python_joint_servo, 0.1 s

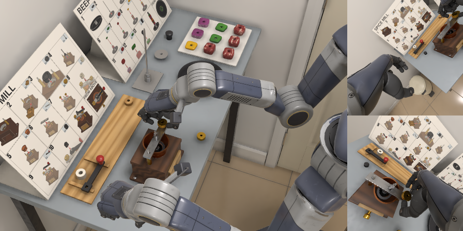R joints -36 36 2 82 -20 -86 29, 533 39 132, -2 0 -100, 100 2 -2, 21, tips 11 21 108, 17 69 108, 6 43 74, -10 40 66, -21 39 59. L joints 54 39 -26 102 44 -102 -25, 473 348 214, 0 0 -100, -94 34 0, 52, tips 15 -13 124, 23 -80 126, 6 -80 125, -10 -40 66, -22 -39 60. Torso joints 682. Base. Camera 192 744 1127, 25 -59 -77, -92 -38 -1
right.servo_j([-0.626, 0.620, 0.036, 1.428, -0.350, -1.504, 0.499])
right.gripper.move(0.021)
right.move_thumb(0.011, 0.021, 0.108)
right.move_index(0.017, 0.069, 0.108)
right.move_middle(0.006, 0.043, 0.074)
right.move_ring(-0.010, 0.040, 0.066)
right.move_little(-0.021, 0.039, 0.059)
left.servo_j([0.940, 0.676, -0.462, 1.773, 0.773, -1.788, -0.440])
left.gripper.move(0.052)
left.move_thumb(0.015, -0.013, 0.124)
left.move_index(0.023, -0.080, 0.126)
left.move_middle(0.006, -0.080, 0.125)
left.move_ring(-0.010, -0.040, 0.066)
left.move_little(-0.022, -0.039, 0.060)
torso.move(0.682)
base.move(0.000, 0.000, 0.000)

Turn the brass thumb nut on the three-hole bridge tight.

right.servo_j([-0.667, 0.579, 0.018, 1.496, -0.370, -1.533, 0.544])
right.gripper.move(0.017)
right.move_thumb(0.018, 0.025, 0.106)
right.move_little(-0.020, 0.039, 0.059)
left.servo_j([0.938, 0.677, -0.463, 1.774, 0.771, -1.788, -0.436])
left.move_little(-0.021, -0.039, 0.060)
base.move(0.000, 0.000, 0.001)
